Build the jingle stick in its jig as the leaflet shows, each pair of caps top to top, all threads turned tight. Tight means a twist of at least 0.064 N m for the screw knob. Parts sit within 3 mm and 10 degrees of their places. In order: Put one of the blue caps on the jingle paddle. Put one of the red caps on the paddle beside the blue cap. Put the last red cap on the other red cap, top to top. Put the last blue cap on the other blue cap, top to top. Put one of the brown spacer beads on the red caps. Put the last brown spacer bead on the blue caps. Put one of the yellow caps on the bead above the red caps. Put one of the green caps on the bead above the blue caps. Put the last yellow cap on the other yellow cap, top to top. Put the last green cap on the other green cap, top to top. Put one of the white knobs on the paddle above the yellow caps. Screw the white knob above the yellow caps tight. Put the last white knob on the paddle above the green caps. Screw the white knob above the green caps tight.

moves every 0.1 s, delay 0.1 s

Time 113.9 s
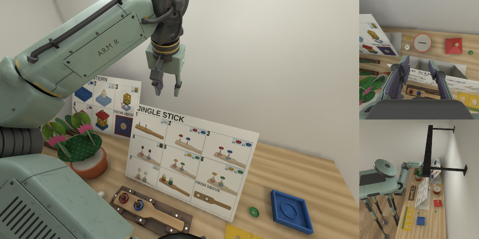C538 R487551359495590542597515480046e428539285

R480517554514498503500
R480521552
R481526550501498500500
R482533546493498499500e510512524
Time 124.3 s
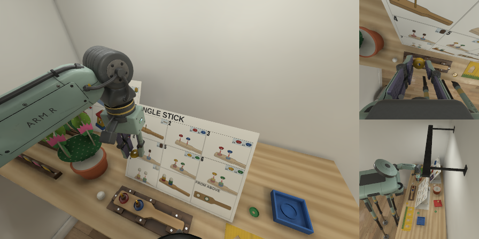C538 R461586316500600500599500485029e414549243

R474540471e500517449
R478541475e500523459
R483540481e499527471
R489534488e499522482
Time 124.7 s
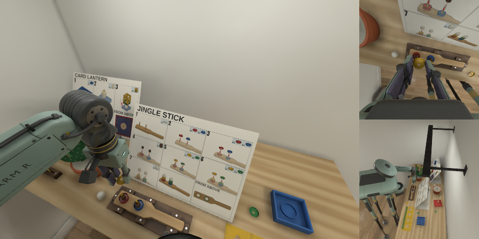C538 R453601306500600500599500485029e414555228

R494525494e500513491
R498517498e499509495
R499511500e499506499
R500506500
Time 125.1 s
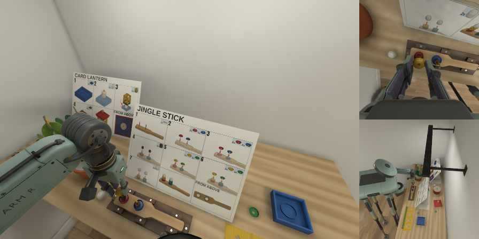C538 R451611304500600500599500485029e414562222

R500503500
R500502500
hold
hold
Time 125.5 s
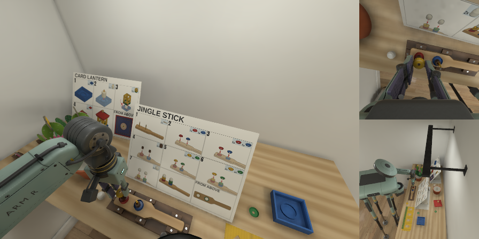C538 R451612304500600500599500485029e414564222

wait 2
R500502499
R500503499
R500505500
R500505500
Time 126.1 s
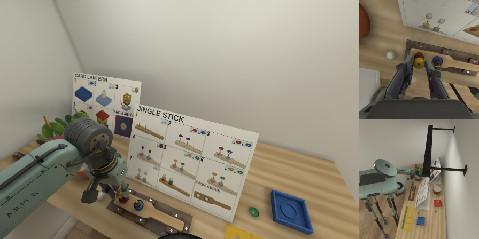C538 R451613303500600500599500485029e414564222

R500505500
R500505500
R500505500
R500505500
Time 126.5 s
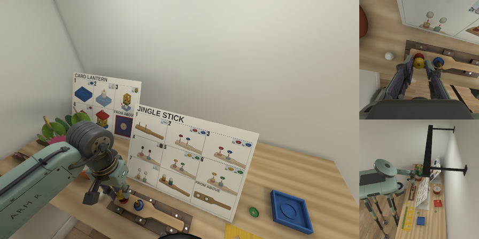C538 R451616303500600500599500485029e414565222

R500505500
R500505500
R500505500
R500505500
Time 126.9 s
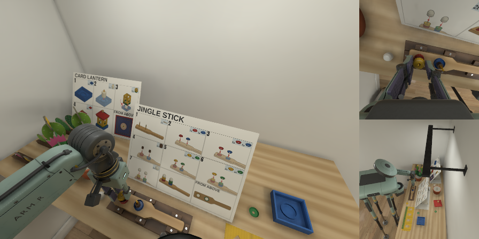C538 R451618303500600500599500485029e413567222

R500505500
R500504500
R500503500
R500502500500500500513
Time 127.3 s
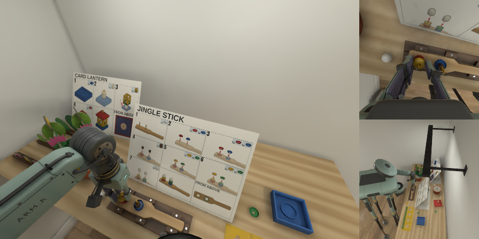C538 R451620304500600500599500485029e413568222

hold
hold
hold
hold
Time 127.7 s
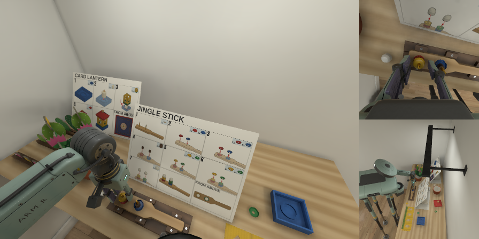C538 R451620304500600500599500485042e413568222

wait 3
R500490500500500500503
R501479500e502486501
R507468503e502478508
R515462506e501475516
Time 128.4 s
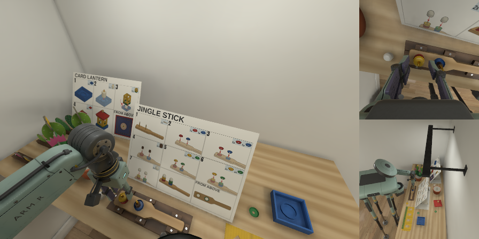C538 R451614304500600500599500485045e414563223

R526460511e501470526
R533461514
R538463516
R541465516
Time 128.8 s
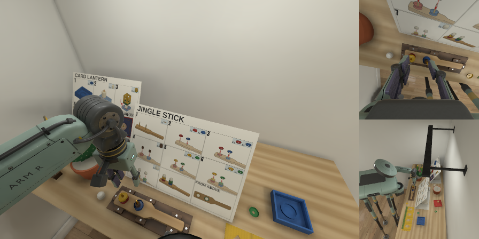C538 R462597308499600500599501485045e414550236

R543467517
R543468517e509479549
R542469517e509490555
R543470518e512493558
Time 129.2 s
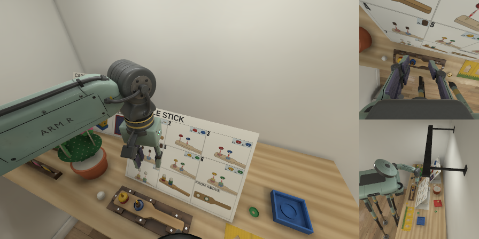C538 R478585315499600500599501485045e417541250

R543471518e517494559
R544470518e522486551
R544471518503500499500e527480540
R544472518506500499500e526485538
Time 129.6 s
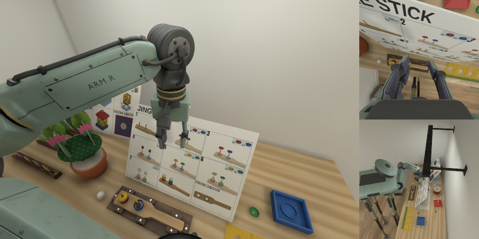C538 R498570323499600500599501485045e427534278

R545472518510500498500e526490536
R545473519512500496500e526495536
R544474519513500495500e525495530
R546475520514501494500e526499532
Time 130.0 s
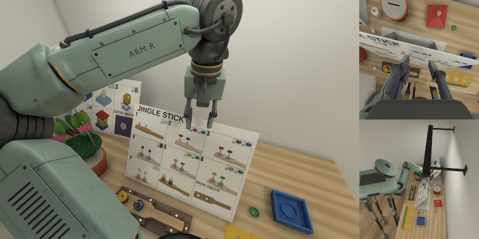C538 R515560331502599512599500485045e436531290

R547478521515501492500e525500528
R549482521516501490500e524506529
R549486521515501489500e524512532
R551491522515501488500e525515532
